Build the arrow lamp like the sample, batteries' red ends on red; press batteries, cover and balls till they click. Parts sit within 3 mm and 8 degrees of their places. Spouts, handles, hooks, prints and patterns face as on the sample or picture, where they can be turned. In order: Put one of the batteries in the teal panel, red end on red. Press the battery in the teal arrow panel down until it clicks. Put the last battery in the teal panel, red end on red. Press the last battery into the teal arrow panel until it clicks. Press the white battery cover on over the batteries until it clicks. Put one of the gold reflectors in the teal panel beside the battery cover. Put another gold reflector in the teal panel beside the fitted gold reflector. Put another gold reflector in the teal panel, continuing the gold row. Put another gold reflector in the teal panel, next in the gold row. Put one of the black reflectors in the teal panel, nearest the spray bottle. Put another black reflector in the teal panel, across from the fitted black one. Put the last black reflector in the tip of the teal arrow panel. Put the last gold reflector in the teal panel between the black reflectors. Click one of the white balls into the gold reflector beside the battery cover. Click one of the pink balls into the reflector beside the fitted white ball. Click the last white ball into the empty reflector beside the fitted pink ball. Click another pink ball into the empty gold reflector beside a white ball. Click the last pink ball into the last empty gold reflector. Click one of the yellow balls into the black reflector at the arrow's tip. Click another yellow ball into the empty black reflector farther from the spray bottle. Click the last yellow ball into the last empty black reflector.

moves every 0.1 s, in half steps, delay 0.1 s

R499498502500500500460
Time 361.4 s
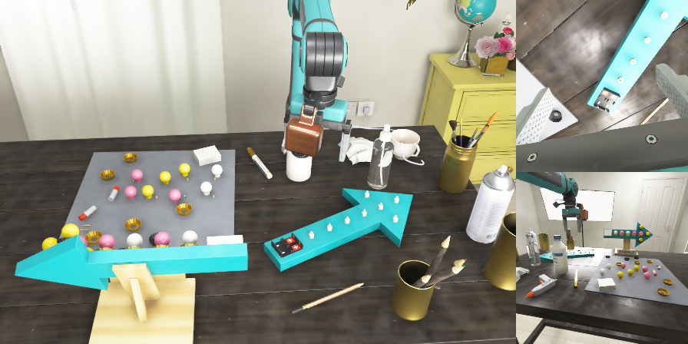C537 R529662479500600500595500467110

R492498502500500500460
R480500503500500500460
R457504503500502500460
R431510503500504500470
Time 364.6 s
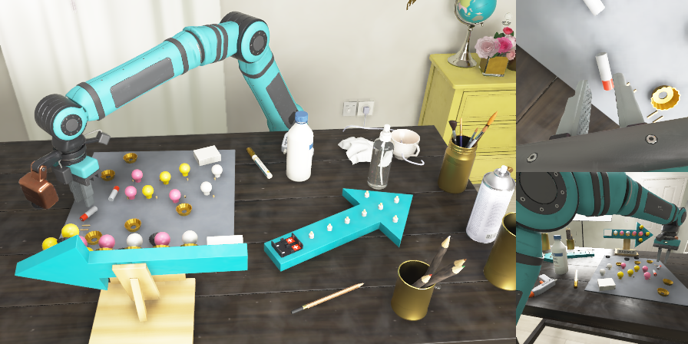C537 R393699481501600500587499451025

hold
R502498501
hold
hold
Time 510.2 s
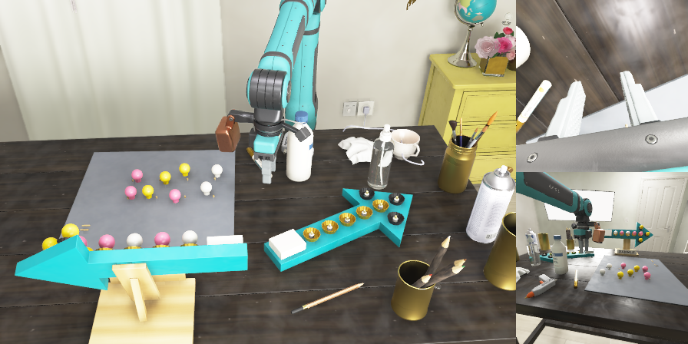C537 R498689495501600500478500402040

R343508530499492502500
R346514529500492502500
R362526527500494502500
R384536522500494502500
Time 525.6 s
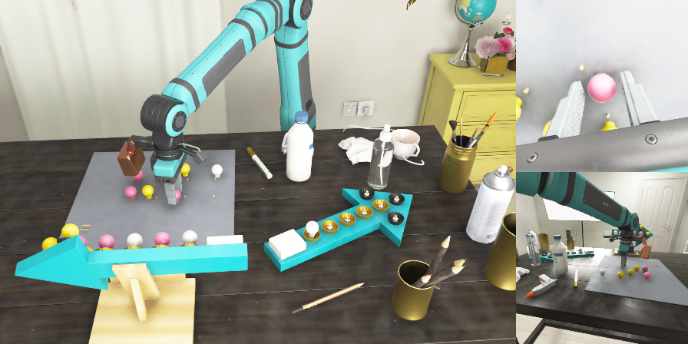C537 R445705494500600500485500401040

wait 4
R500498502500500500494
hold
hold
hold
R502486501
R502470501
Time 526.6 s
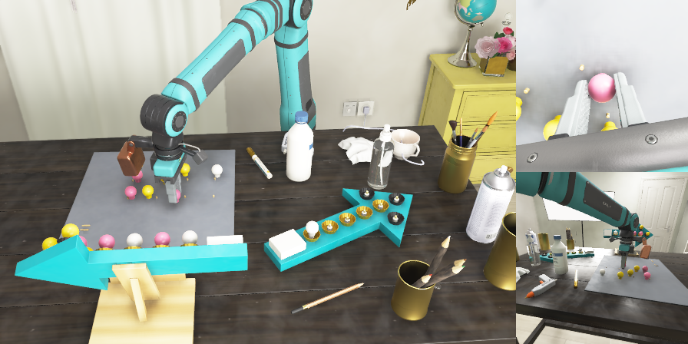C537 R445705494500600500485500401027

R502444501
R508422500
R537414491
R571414480
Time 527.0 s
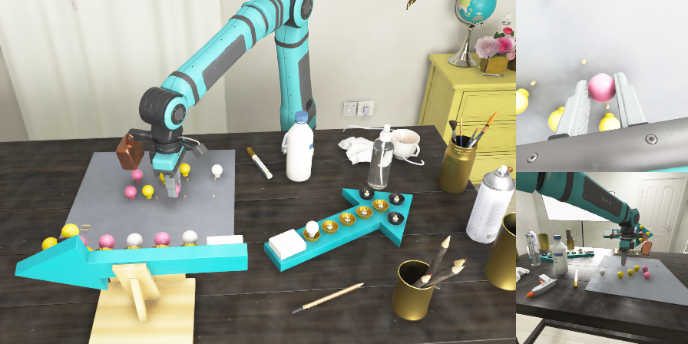C537 R446697494500600500485500401027

R606432469
R628450459
R639468456
R643478455
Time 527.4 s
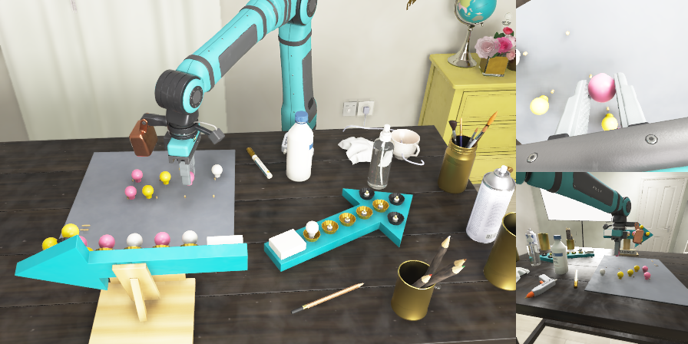C537 R461687489500600500485500401027

R645484454
R648486456
R648488456
R648490456
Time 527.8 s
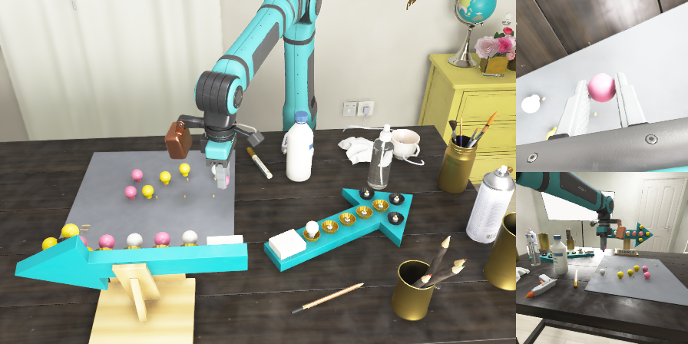C537 R483685481499600500485500401027

R645492454
R645494454
R647494454
R647496454
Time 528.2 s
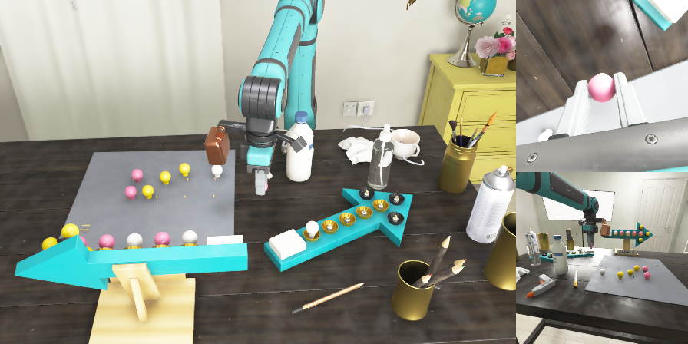C537 R505684474499600500485500401027

R645500454
R639506456
R624518462
R604530469
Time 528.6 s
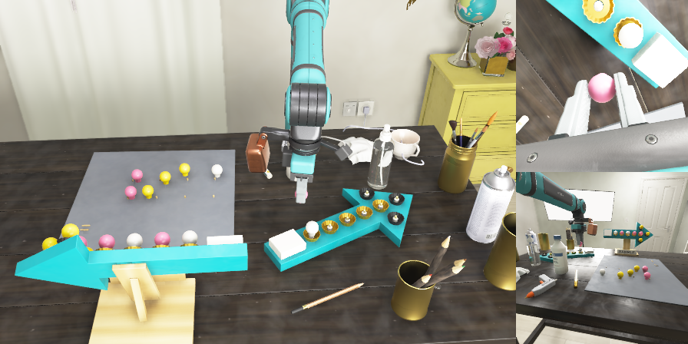C537 R527684467499600500485500401027

R571538480
R542536487
R519524495
R506512500
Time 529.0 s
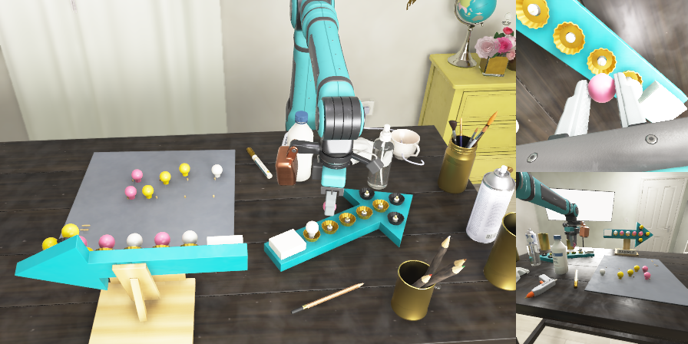C537 R539690463500600500485500401027

hold
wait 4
R497496503
hold
hold
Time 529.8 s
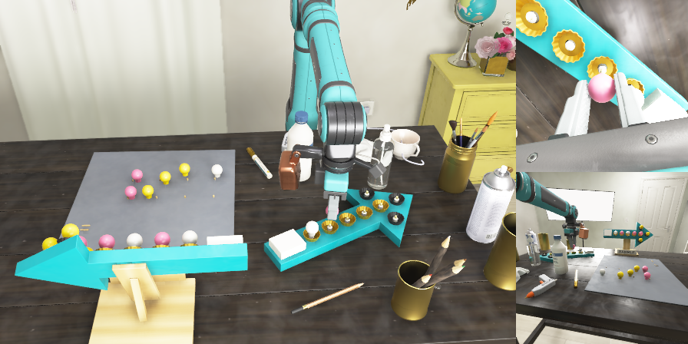C537 R539691463500600500485500401027

R497498503
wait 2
R499506502
R499516502
R500522502
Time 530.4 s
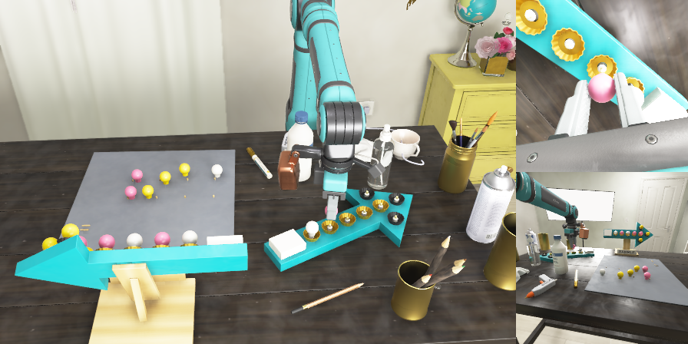C537 R539691463500600500485500401027

R500522502
R499518502
R499514502
R499510502
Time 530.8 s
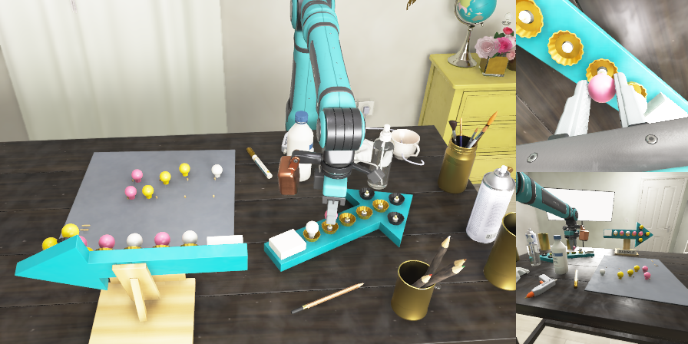C537 R539695463500600500485500401027

R499508502500500500492
R499508502
R499508502
R499508502
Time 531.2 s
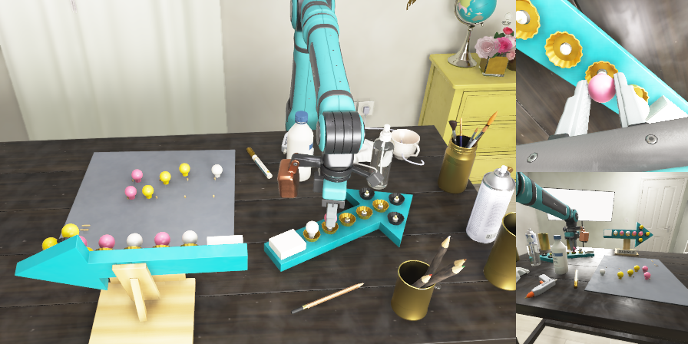C537 R539697463500600500485500401027

R499510502500500500504
R499510502
R499512502
hold
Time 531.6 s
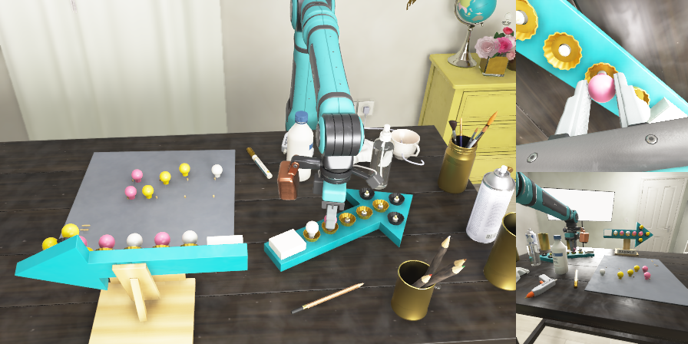C537 R539698463500600500485500401027

R499510502
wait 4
R499504502
R499498502500500500510
R499496502500500500509
hold
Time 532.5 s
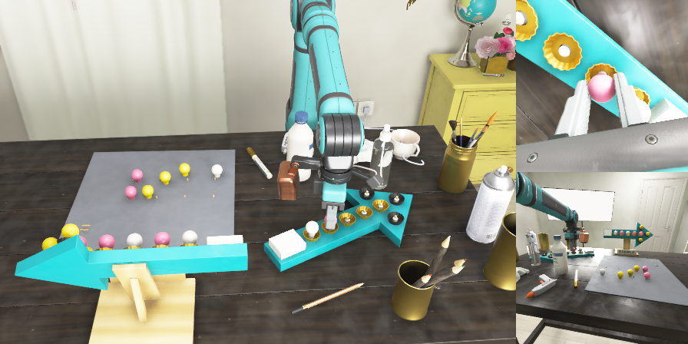C537 R539698463500600500485500401036

hold
hold
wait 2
R499486502
R499470502
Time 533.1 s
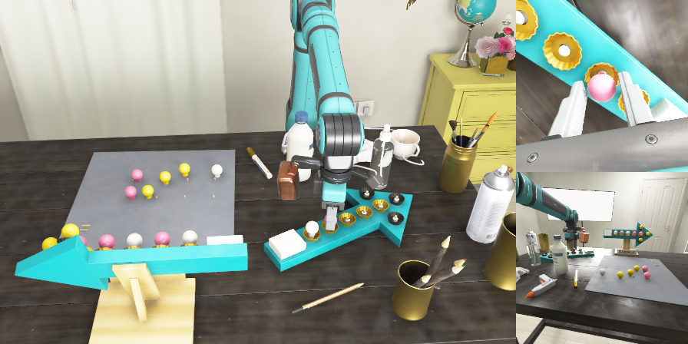C537 R539698463500600500485500401036

R494446508
R484428517
R456428538
R427442562500500500504
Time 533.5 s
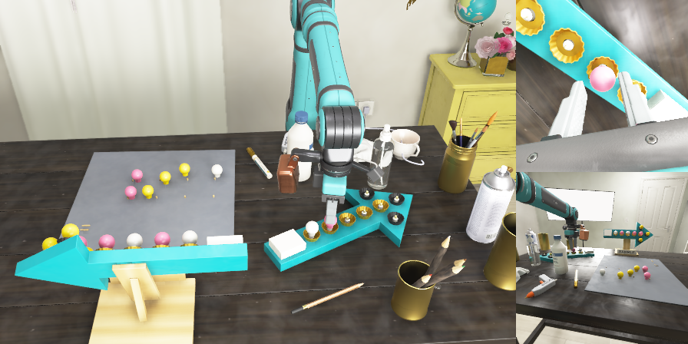C537 R538690464500600500485500401036

R401464581
R390482592
R385494598
R383500598
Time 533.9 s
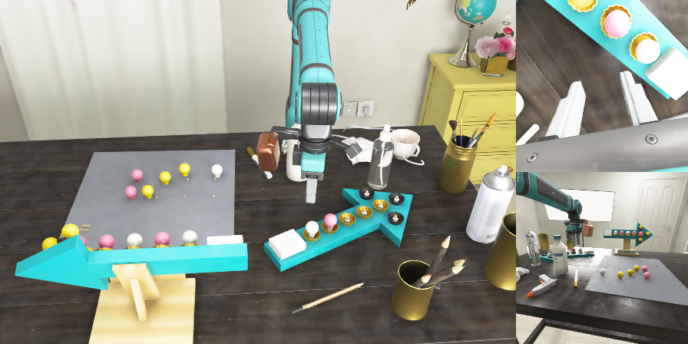C537 R523685475500600500485500401040

R381502599
R381506599
R381508601
R383510600
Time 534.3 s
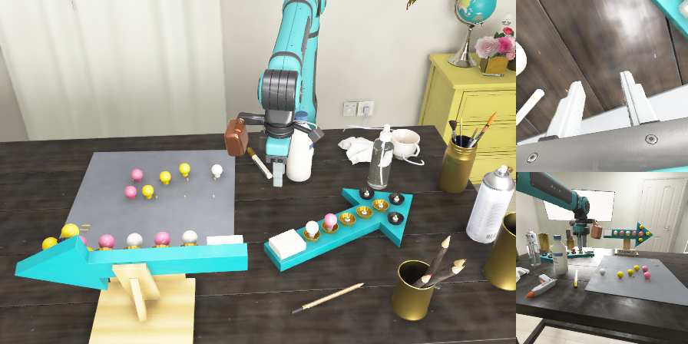C537 R505686490501600500485500401040

R383512598
R383514598
R385518598
R388522595
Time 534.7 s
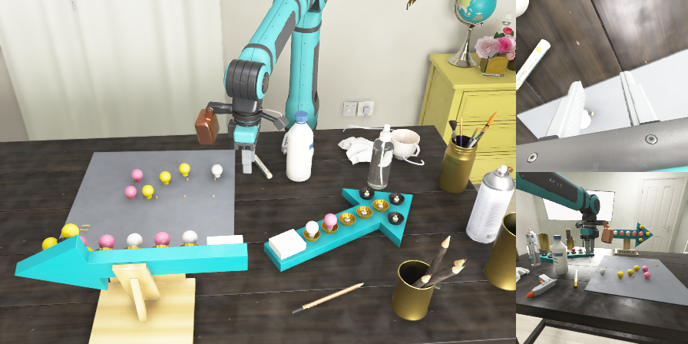C537 R487688505501600500485500401040

R402534583
R420542568
R446546547
R468542527
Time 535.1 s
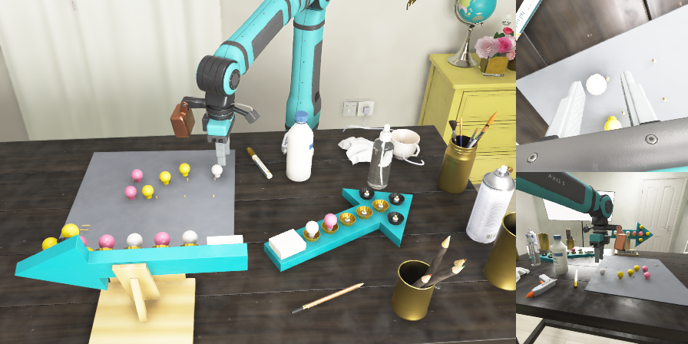C537 R472693518501600500485500401040

R485528514
hold
hold
hold
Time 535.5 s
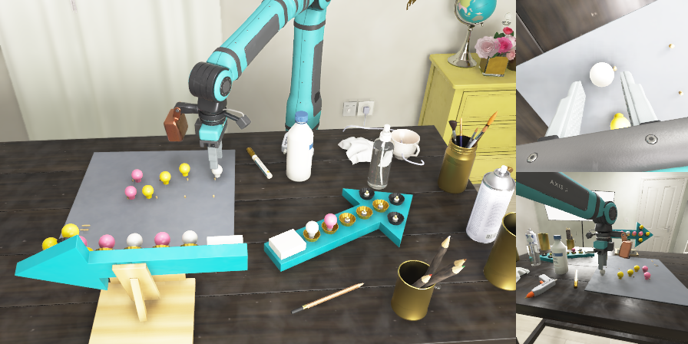C537 R470698520500600500485500401040

hold
hold
hold
R502498500
R504500499
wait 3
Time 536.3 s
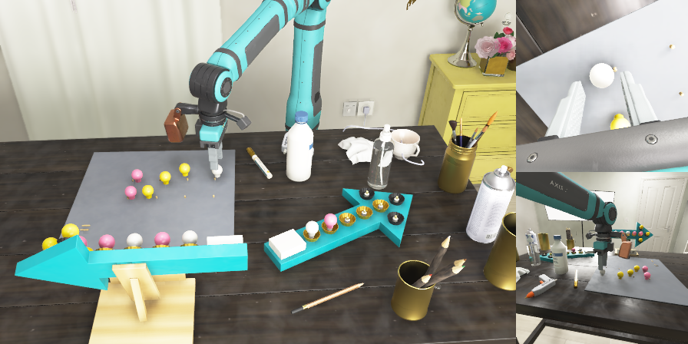C537 R470698520500600500485500401040

hold
R500510502
R500524502
R500534502
R500534502
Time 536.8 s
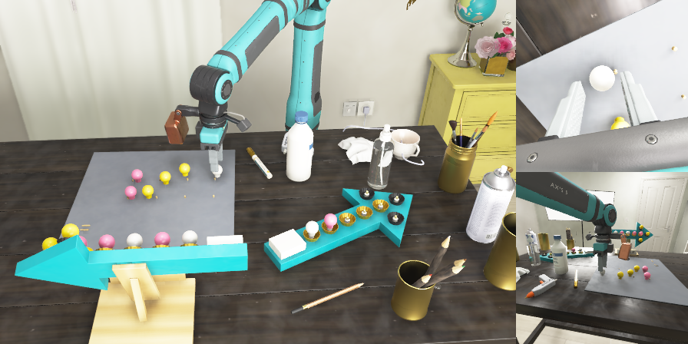C537 R470701520500600500485500401040

R502528501
R503518503
hold
R500502502
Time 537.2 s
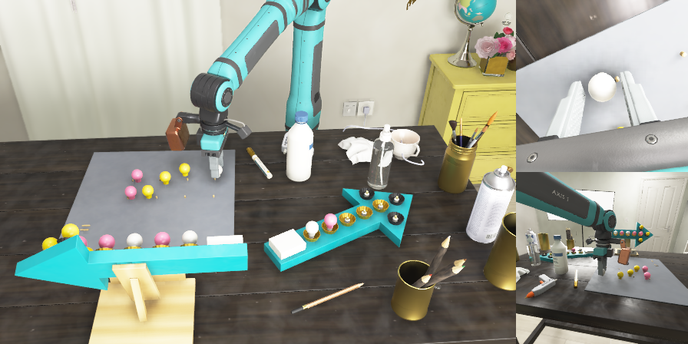C537 R470705520500600500485500401040

hold
hold
R500498502500500500483
hold
hold
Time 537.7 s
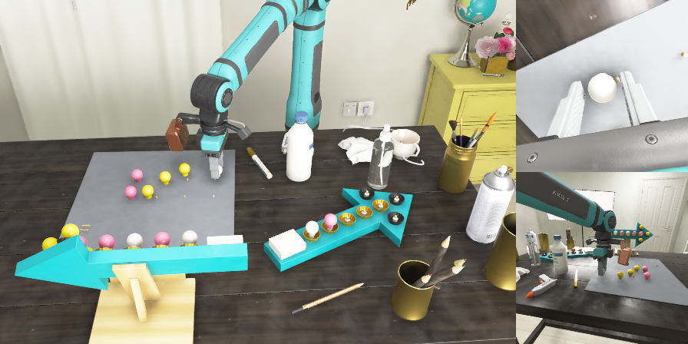C537 R470705520500600500485500401027

hold
hold
R502498500500500500494
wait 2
R500486502
R500472502
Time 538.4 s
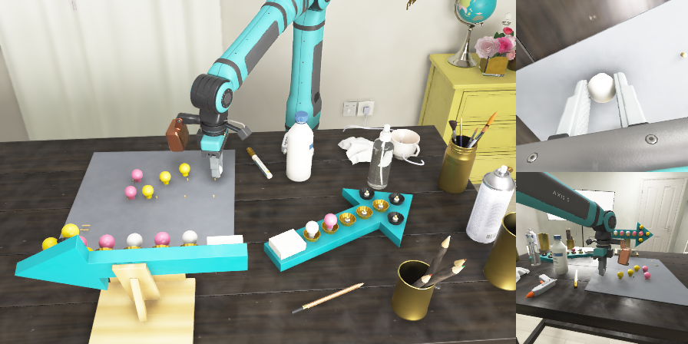C537 R470705520500600500485500401027

R500448502
R506426499
R529414484
R556414467
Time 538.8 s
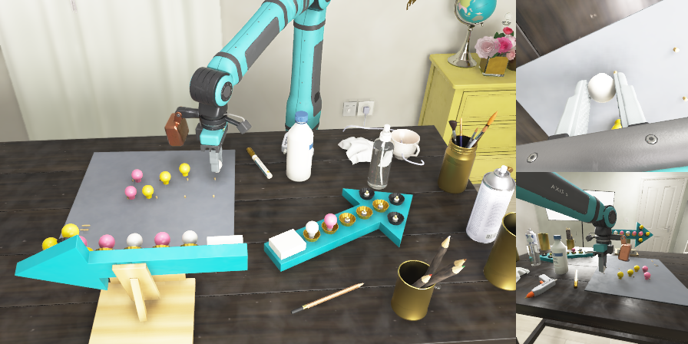C537 R470698520500600500485500401027

R586430449
R607450435
R620468428
R625478424
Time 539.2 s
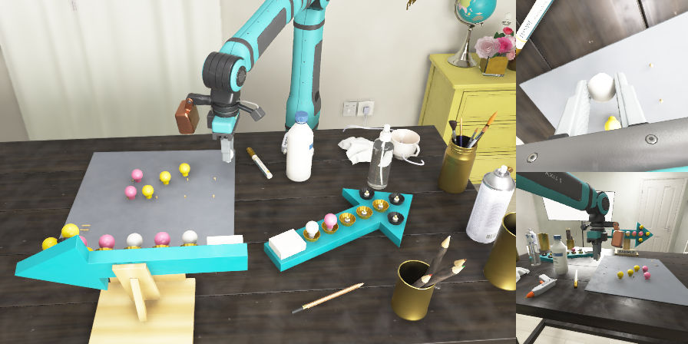C537 R483687512500600501485500401027

R627484424
R627486424
R628490421
R628490421
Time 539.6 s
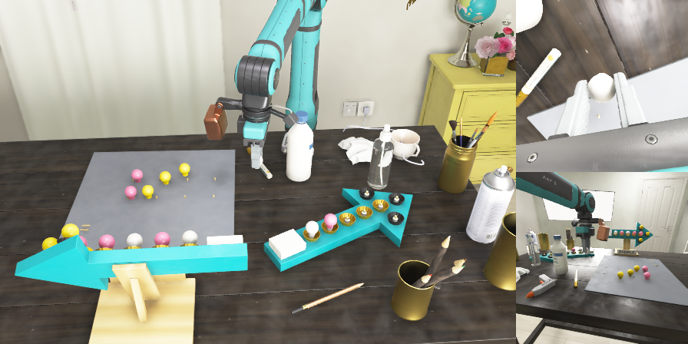C537 R502685500499600501485500401027

R628492421
R627494422
R627496422
R627498422
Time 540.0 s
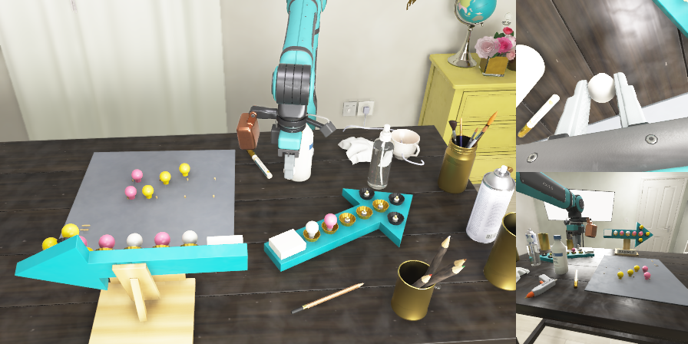C537 R521683487499600501485500401027

R627502422
R623508425
R607518435
R587530447
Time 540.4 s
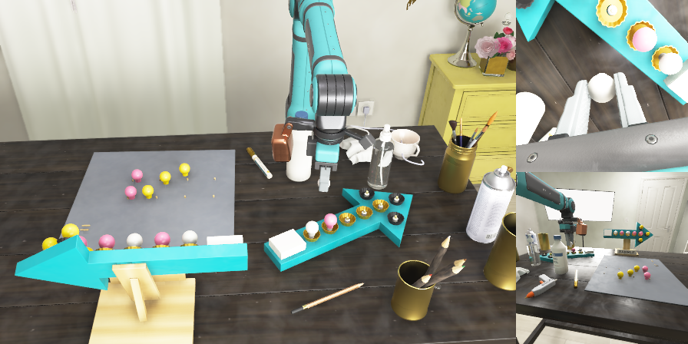C537 R540684475499600501485501401027

R559538464
R534536481
R514524492
R506512499
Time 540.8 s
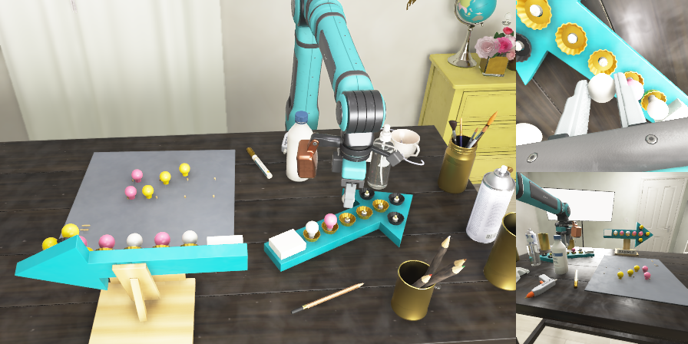C537 R550690469500600501485501401027

hold
hold
hold
hold
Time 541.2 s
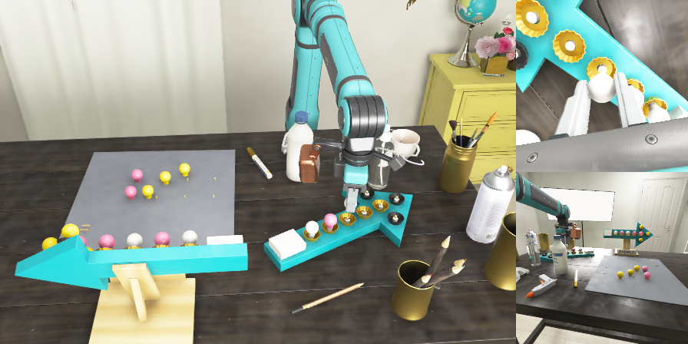C537 R550691469500600500485500401027

hold
hold
R497496503
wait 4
R497508505
R497516505
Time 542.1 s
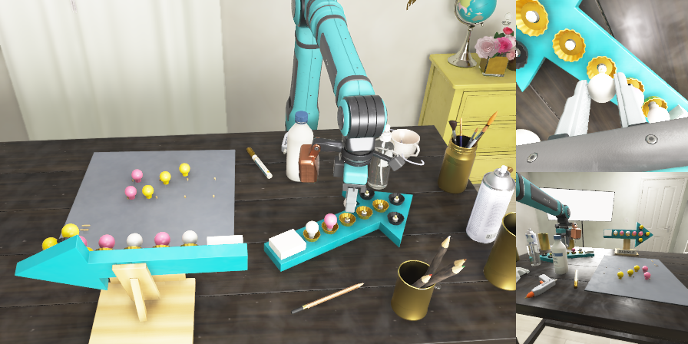C537 R550691469500600500485500401027

R497522505
R499522502
R498518500
R498514500
